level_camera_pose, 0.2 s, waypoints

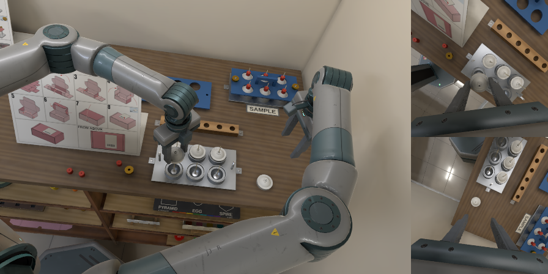R 341 723 464, 0 100 0, -20 0 98, 67. L 2 815 458, 0 100 0, 74 0 67, 55. Base. Camera 950, 10 84 54, 99 -12 0
R585681366500600500480500598067 L501704365500600500574500567055 B500500500

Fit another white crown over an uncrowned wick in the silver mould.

L500712363500600500575500567045
